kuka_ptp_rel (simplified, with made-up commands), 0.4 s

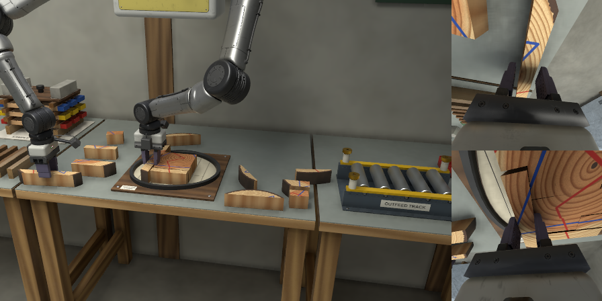R joints -37 -2 -57 87 -33 -69 64, -49 75 866, 0 0 -100, -1 -100 0, 28. L joints -42 57 -63 92 -36 -32 22, -163 390 851, 0 -1 -100, -100 -9 0, 38. Torso joints 630. Base. Camera -1248 -352 1454, 91 13 -40, 15 -99 2

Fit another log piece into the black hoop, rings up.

R: PTP_REL {A1 -0.07, A2 -0.09, A3 0.19, A4 -0.05, A5 -0.09, A6 0.09, A7 0.35}
R: GRIP(42.6)
L: GRIP(15.4)
